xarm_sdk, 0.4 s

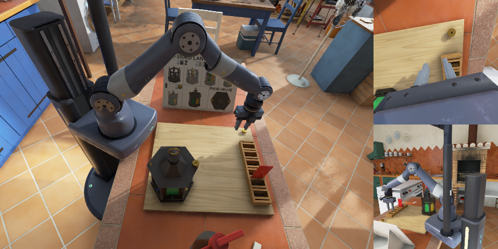R 553 273 124, -1 -1 -100, 83 56 -1, 36. Base. Camera 521 -353 748, -24 61 -75, 89 45 8
arm.set_servo_cartesian([552.5, 273.2, 124.3, -179.3, -0.1, 124.3])
arm.set_gripper_position(276)
base.move(0.0, 0.0, 0.0)

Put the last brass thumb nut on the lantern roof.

arm.set_servo_cartesian([570.3, 329.1, 102.9, -179.9, -0.5, 141.2])
